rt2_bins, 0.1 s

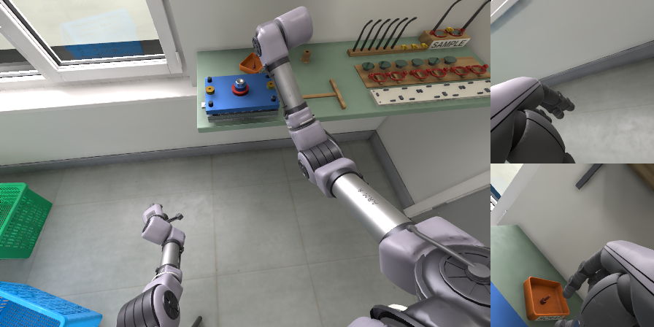R 689 -499 952, 23 -19 -95, 92 -27 28, 14, tips 15 26 125, 22 67 126, 5 44 74, -11 40 66, -27 37 60. L 616 78 478, 0 0 -100, -100 0 0, 96, tips 15 12 123, 26 -105 124, 5 -106 125, -16 -106 122, -40 -102 103. Base. Camera 212 -41 1384, 38 -31 -87, -62 -78 0

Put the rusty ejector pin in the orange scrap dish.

0 113 135 136 133 129 124 217 128 128 128 128 128 128 128 128 128 128 128 128 128 128 128 128 128 128 128 128 128 0 128 128 128 128 128 128 128 128 128 128 128 128 128 128 128 128 128 128
